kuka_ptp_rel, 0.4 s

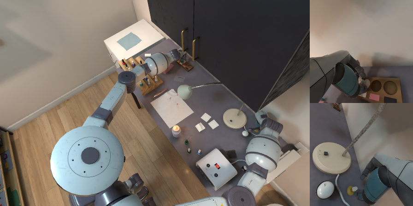R joints 110 26 -87 52 94 -46 -32, 1014 -155 81, 12 -11 -99, 65 76 -1, 18, tips 21 31 153, 23 85 155, 9 55 93. L joints 106 41 -89 37 54 -41 54, 1008 647 45, 13 10 -99, -78 -61 -16, 16, tips 21 -39 153, 33 -77 155, 9 -76 154. Torso joints 393. Base. Camera 316 -329 1339, 17 50 -85, 83 -54 -16

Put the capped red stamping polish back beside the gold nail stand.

R: PTP_REL {A1 -0.01, A2 -0.04, A3 0.01, A4 -0.08, A5 0.02, A6 -0.01, A7 -0.04}
L: PTP_REL {A1 0.18, A2 -2.57, A3 0.76, A4 -3.49, A5 0.59, A6 0.06, A7 -1.65}
L: GRIP(15.8)
